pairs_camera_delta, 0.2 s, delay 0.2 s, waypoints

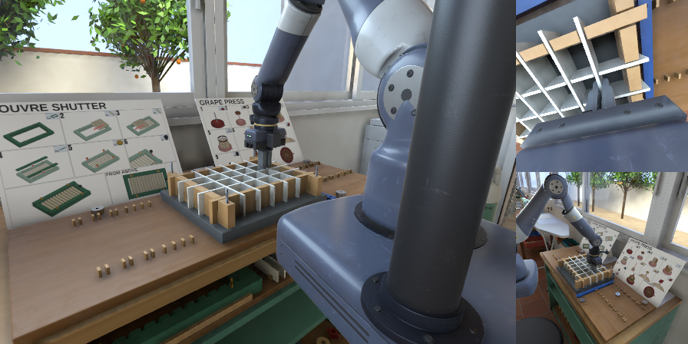R 18 -2 815, -3 95 30, 76 -18 62, 4. Base. Camera 317, 2 -96 -29

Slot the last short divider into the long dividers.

position x=+0 y=+0 z=+0 rotation rx=-0.6 ry=+0.2 rz=-0.6 grip=+10 | base forward=+0 left=+0 turn_left=+0.0
